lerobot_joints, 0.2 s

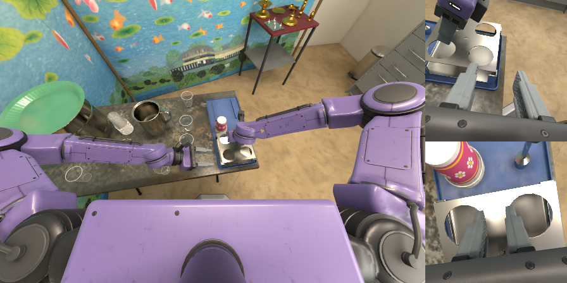R joints 101 35 50 121 32 64 77, 454 -108 68, 41 6 -91, 15 -99 0, 27. L joints 92 59 49 137 16 6 43, 316 15 138, 13 -86 -50, -99 -15 0, 50. Torso joints 752. Base. Head 0 63. Camera 113 0 697, 45 0 -89, 0 -100 0
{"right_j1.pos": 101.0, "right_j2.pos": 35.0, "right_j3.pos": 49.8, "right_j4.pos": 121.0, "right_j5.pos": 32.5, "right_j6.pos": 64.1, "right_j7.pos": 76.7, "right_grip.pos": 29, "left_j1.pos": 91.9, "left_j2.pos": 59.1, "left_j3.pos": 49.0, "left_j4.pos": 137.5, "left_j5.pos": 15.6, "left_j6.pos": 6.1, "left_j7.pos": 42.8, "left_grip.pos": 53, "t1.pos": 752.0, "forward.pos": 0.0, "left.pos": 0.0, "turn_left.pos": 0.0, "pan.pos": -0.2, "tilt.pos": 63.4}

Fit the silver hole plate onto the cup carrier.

{"right_j1.pos": 99.4, "right_j2.pos": 34.4, "right_j3.pos": 49.5, "right_j4.pos": 119.8, "right_j5.pos": 31.2, "right_j6.pos": 63.5, "right_j7.pos": 77.6, "right_grip.pos": 18, "left_j1.pos": 91.9, "left_j2.pos": 59.1, "left_j3.pos": 49.1, "left_j4.pos": 137.5, "left_j5.pos": 15.6, "left_j6.pos": 6.1, "left_j7.pos": 42.8, "left_grip.pos": 53, "t1.pos": 752.0, "forward.pos": 0.0, "left.pos": 0.0, "turn_left.pos": 0.0, "pan.pos": -0.2, "tilt.pos": 63.3}
